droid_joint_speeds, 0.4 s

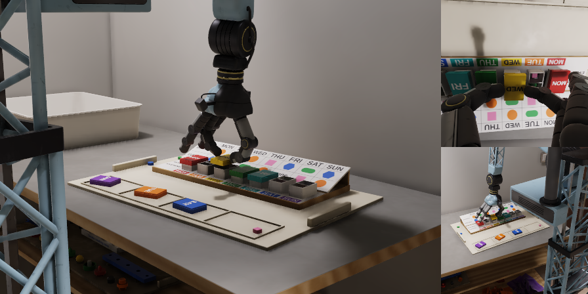R joints 0 60 5 115 -1 4 -78, 601 69 867, 2 8 -100, 13 99 8, 34, tips 0 -30 158, 30 111 168, 0 27 159, -30 111 168. Torso joints 742. Camera -505 -773 1199, 77 60 -22, 61 -79 0

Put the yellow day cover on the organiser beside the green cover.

[0.00, 0.01, 0.00, -0.02, -0.04, 0.00, -0.03, 0.80, 0.000, 0.000, 0.000, 0.000, 0.000, 0.000, 0.000, 0.000, 0.000, 0.000, 0.000, 0.000, 0.000]
